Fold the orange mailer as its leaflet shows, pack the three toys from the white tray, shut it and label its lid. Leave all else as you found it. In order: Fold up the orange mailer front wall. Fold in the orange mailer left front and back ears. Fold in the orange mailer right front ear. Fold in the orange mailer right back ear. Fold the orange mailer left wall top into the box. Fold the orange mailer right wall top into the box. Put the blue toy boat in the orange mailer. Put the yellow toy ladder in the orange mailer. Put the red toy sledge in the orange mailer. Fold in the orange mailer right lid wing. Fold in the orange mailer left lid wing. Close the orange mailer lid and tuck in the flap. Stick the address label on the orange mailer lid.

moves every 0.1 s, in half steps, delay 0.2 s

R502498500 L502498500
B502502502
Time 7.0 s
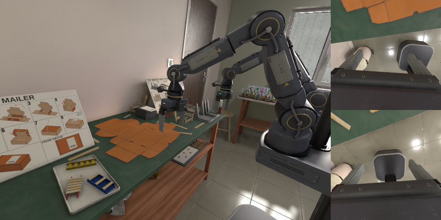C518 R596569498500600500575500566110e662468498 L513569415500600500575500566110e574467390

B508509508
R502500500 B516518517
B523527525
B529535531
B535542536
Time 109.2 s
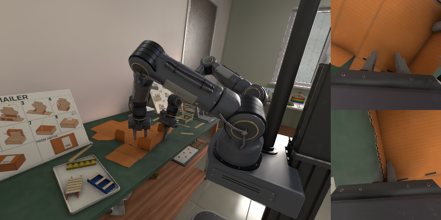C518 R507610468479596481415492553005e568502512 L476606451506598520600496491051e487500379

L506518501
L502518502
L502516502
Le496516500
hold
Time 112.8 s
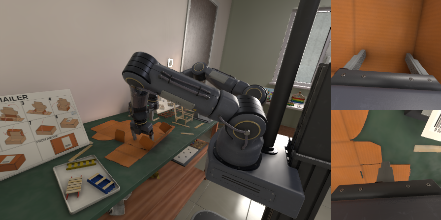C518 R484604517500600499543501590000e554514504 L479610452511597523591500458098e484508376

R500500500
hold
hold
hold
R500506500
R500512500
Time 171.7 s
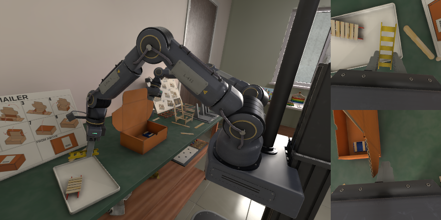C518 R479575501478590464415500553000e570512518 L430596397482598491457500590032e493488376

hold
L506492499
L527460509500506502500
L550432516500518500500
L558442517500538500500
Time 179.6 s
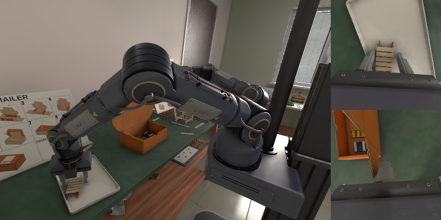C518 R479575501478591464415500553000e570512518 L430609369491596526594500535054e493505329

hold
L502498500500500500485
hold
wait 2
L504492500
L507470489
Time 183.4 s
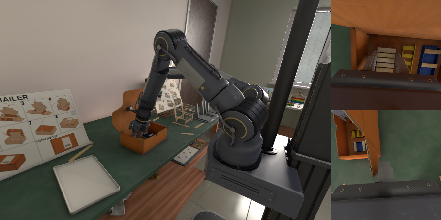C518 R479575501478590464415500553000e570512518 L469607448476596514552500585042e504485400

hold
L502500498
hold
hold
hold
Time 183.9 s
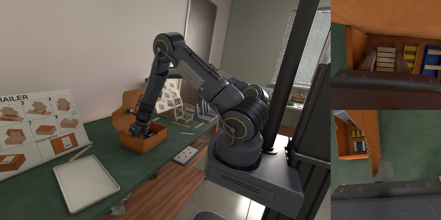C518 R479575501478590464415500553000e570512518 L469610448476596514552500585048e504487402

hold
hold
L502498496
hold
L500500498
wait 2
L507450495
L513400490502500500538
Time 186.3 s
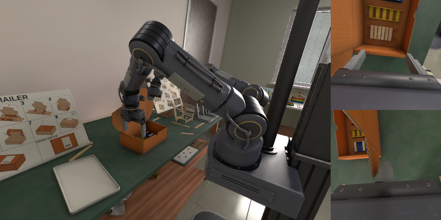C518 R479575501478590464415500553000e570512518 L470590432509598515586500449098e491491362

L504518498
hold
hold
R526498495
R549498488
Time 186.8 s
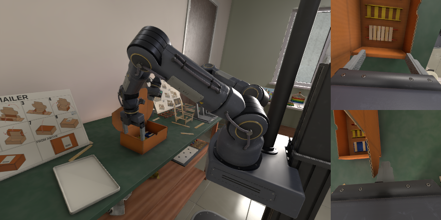C518 R479575501478590464415500553000e570512518 L470592433509598515585500447098e490493363

R554498479505504505500
R547500470507506511500
R535498458512510519500
R522496449515514524500
R507494439515514524500
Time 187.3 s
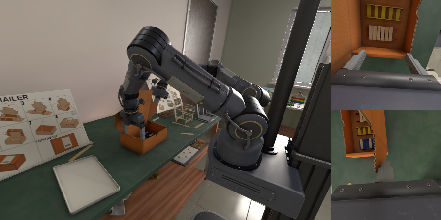C518 R489575497473591467416495555000e582505522 L470592433510598515584500446098e490493363

R491494439513510523500
R475494443510508519500e476462465
R466494450508508515500
R455494461
R447494474502502504500
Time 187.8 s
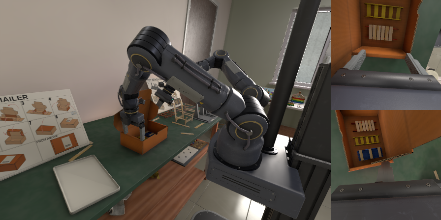C518 R490575483451586484427470561000e585490516 L470592433509598515584500446098e490493363

R444498487500500502500
R445500493
R462502499
R480500500
R490498501
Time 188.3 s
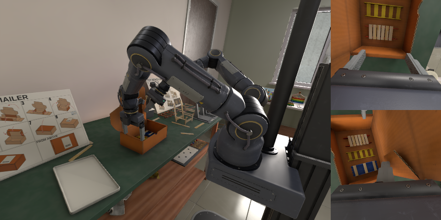C518 R476574477448584486429466562000e573492510 L469592433509598515585500447098e490493363

R496498502
R524496499
R556496499
R571496508
R571502520500500498500
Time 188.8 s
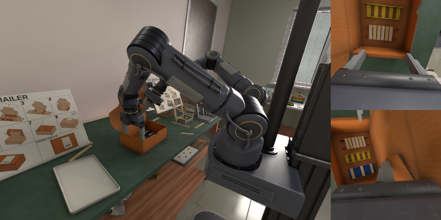C518 R475575477448584486429466562000e573493510 L470592433509598515585500447098e490493363

R563504535495496491500
R551504542490492483500
R532502528492492487500 L506518497498500500500
R511500509
L503518496
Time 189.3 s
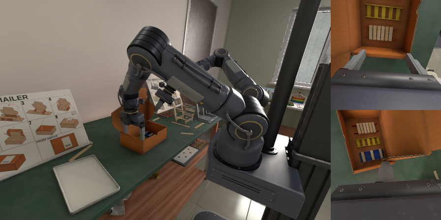C518 R492575484453586482426473562000e586490517 L470592433509598515585500447098e490493363

hold
hold
hold
hold
R500500498
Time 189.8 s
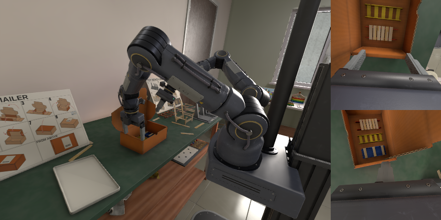C518 R493575485455587480424475560000e588491518 L470592433509598515585500447098e490493363

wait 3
R515516492491494491540 L490474481502500498460
R531532486484488482540 L471434463507500495460
R536536484479486478540e496562531 L444428450521500489460
R534536482480484480540 L421448443530500482500
R522538483486488486540 L403466461528498483500
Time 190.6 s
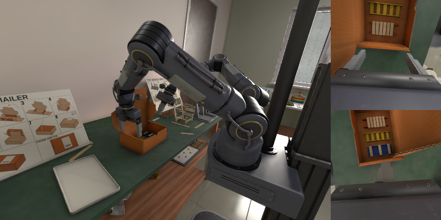C518 R497579483465589471419487557000e587496521 L465584428512597519585500447098e492490358

R512536486493494493540 L397472494519498488460
R505534489498498496540 L401478530509500495460
R501530492500500498540 L414484553504500500460
R499524494500500500540 L456492554500500500460
R502520498500500502540 L505498546498500502460
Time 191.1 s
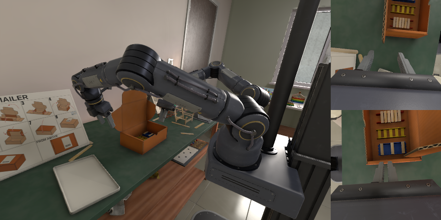C518 R501589479476588460415500552016e585507525 L438575426523590536585500447058e485504354

R502516498500500502536 L531500541498500502460
R502516498500500500500 L535500536500498502470e499498506
R502514498 L521500526e498502504
L512502515
R502514496
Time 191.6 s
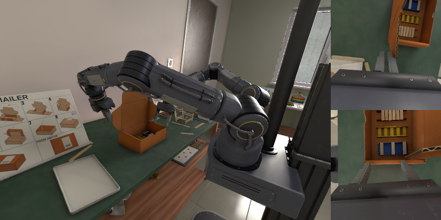C518 R500593479474588460415499553074e583510525 L440575437522591536585500448000e483507363

L507502507
hold
hold
hold
L497500506500506498500
R503510494497500494500 L487498508500510498500
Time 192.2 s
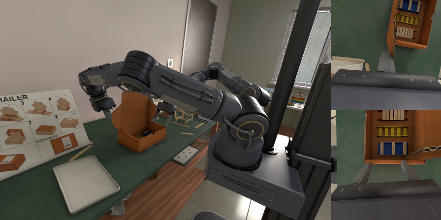C518 R500593479473588461415498553073e584509525 L440575437522591536585500448000e483507364

R501498494497510494500 L482500514500512500500
R501488494500518496500 L485500524500514500500
R501490494500514496500 L495500525500510500500
R502498496 L505500522
R500512498 L505500511
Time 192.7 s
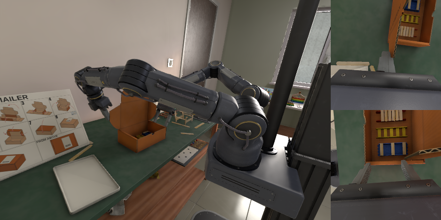C518 R500592478471588463420499560074e584507524 L436575441526590534580499440000e482512372

R502520496
R502520496
L504502503
hold
hold
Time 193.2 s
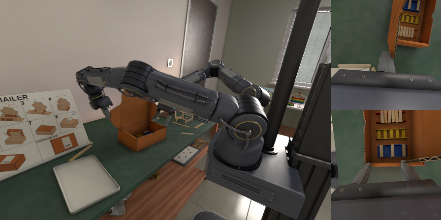C518 R500592478470588464421498561073e583506523 L436575443526591534579500439000e482514375

L505500493500504500500
L510500483500508500500
L523500477502506504500
R506520497 L538500477505502507500
L549500486510496513500
L554498500514492516500
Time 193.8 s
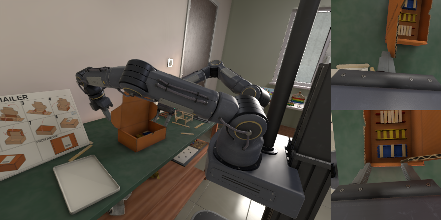C518 R499592478470588463421498561073e583506524 L438576440526591533577501436000e482512370

L554496514516490518500
L551494526516488518500
L548494532516490516500
L542496533514492514500
L533496538512492513500
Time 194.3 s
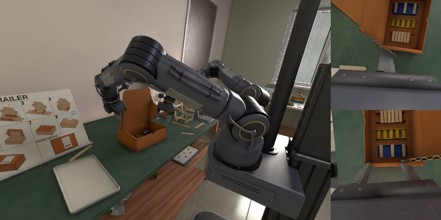C518 R499592478470588463420498560073e583506524 L451575441509589546580521444000e488498353

L524494546509494509500
L514496551
L504496552
L494500551
L488504548
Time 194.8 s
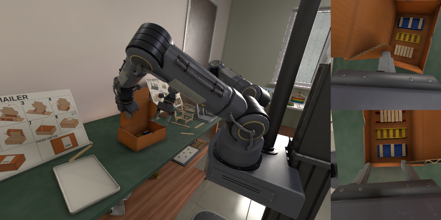C518 R500592478470588464421498561073e583506524 L459574452497584554581534451000e490492356

L488502534
L494500517
L495500509
L498500502
L509498477
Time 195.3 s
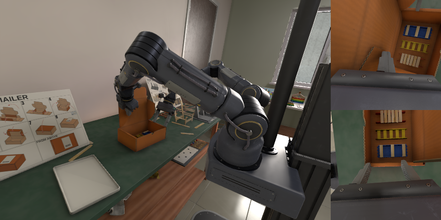C518 R499592478469588463421498561073e583506524 L457575462498584554581533451000e488496365

L520494447
L514496432e513486438
L504502429
L487504429493506493500
L478502438488510485500
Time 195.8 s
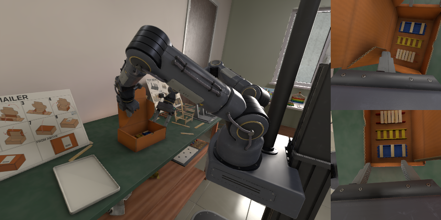C518 R499592478469588463421498561074e583506524 L459574454497584554581534451000e490493357

L483502462490506487500
hold
L502498500
hold
hold
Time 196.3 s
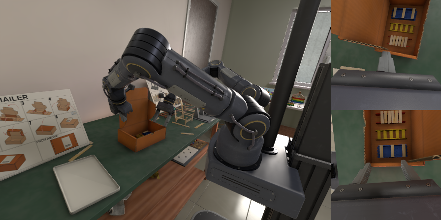C518 R499592478469588463421498561074e583506524 L455575441506587549581524446000e490496350

hold
L500500502
L498500502
hold
hold
hold
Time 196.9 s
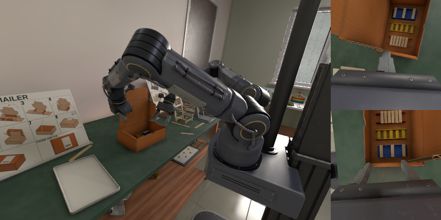C518 R499592478469588463421498561074e583506524 L455575441506587549581524446000e490496350

R504508498 L504454502507492527540
R502496498 L506412503514482553540
R506492499498504496500e502502502 L511402507517482556540
R510490501498510498500e508494501 L510412515516484552540
R510492503500510498500e510490501 L508430517513488543540
Re504494500 L506458515509494525532
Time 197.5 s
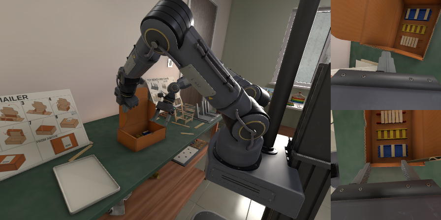C518 R499592478471588463421500562074e583506523 L456561442476580555574552457006e503478348

R502500500 L504478514506498513500
L501490512503498510500
R502502498 L503488512503498510500
L505484511503500510500
R502502500 L505486509503500510500e554474578
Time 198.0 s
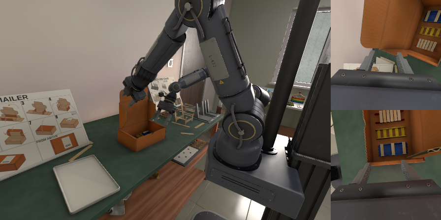C518 R500591478470588464424500565074e584504523 L457550446454567559561572466053e519463361

R502502500 L503482510505498511500e563476587
R502502500 L503476512506498513500e557484574
R502502498 L501476510504496514500e540492550
R500504498 L502476514504496516500
R500510498 L504466530509496527500
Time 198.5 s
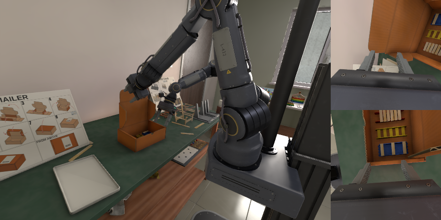C518 R501592478470588464424500565074e584505523 L458545450448559562554579470053e533456378

R500514498 L507452545512496537500
R502514498 L505442556515494542500
L498442565518494546500
L486454570517494542500
L474480570515496528500
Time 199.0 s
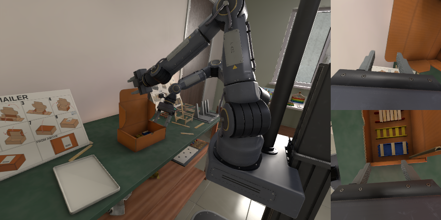C518 R500593478469588464424500565074e583505523 L459535460433537564532593480053e551459402

L470500554512498517500
L483506522
L496502502
hold
hold
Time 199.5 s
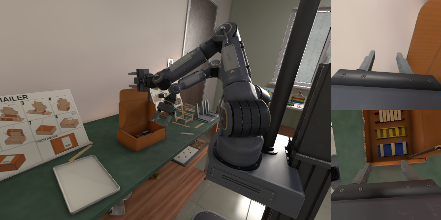C518 R500593478469588464424500565074e584506524 L454529475425512565509599492053e558473424

L500500498
hold
L500500496
hold
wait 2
L505508493
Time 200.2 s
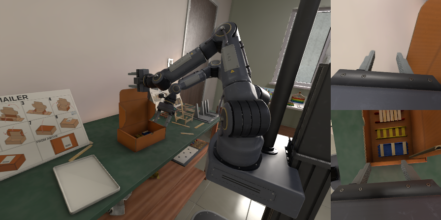C518 R500593478469588464424500565074e584506524 L454529475425512565509599492053e558473423

L510516487
L518514484502500502500
L525506477
L540508465502500502500
L551514456502500504500
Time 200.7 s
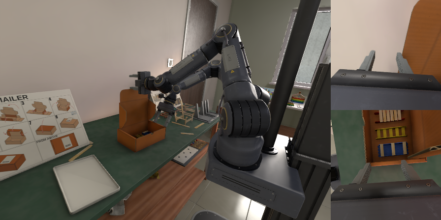C518 R500593478469588464424500565074e584506524 L457532472425511565508599493052e559474424

L555524453
L551534456
L544546463498500496500
L536558467495500493500
L525562477488500487500
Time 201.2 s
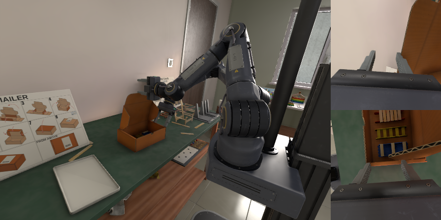C518 R500593478469588464424500565074e583506524 L470535461424507565506600495050e566473424

L516558486484500482500
L507554493474500469500
L502556500462502454500
L500556502457502447500
L500560502455500443500
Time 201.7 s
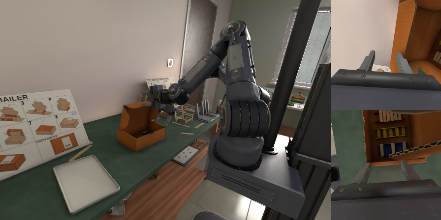C518 R500593478469588464424500565074e584506524 L475550457428532562524595479052e566471422

L502554500458500449500
L502542496461500456500
L505538491463500458500e378506426
L510546487465500456500
L518554484466500456500
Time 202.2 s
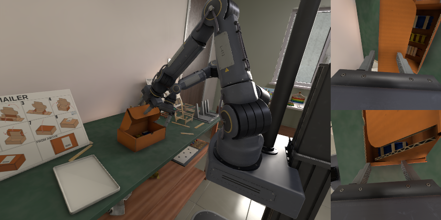C518 R500593478469588464424500565074e584506524 L475564457454580538560560447052e541459398

L520558481471500463500
L518552484481500476500
L511532491491500489500
L506512497498500496497
L502508498500500498509
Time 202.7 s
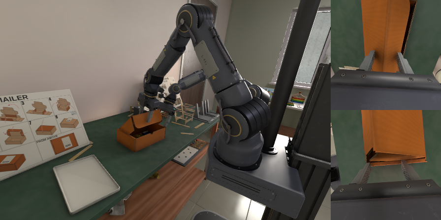C518 R500593478469588464425500566074e584506524 L479576453482597515574523436053e521467394

hold
hold
hold
hold
hold
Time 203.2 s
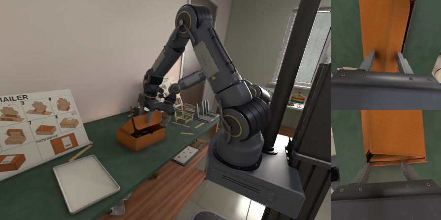C518 R500593478469588464425500566074e584506524 L479577453483597515574522436052e520467394

L505516495505500507500
L509526491510500513500
L511530491514500518500
L509532491517500520500
L509530493514500516500
